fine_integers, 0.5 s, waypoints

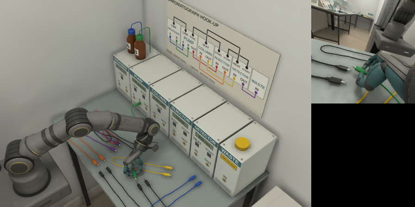R 412 -214 19, -15 -44 -89, -95 32 0, 3, tips 14 27 90, 15 49 92, 5 37 56. Base. Camera 21 -898 1163, 44 59 -68, 79 -61 -1
41161,-21400,1929,15856,-22126,3928,312,1445,2709,8998,1517,4900,9185,519,3661,5570,0,0,0

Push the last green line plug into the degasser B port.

41138,-21432,3295,15849,-22124,3926,0,1550,3008,8897,1617,4500,8985,516,3707,5512,1,6,1
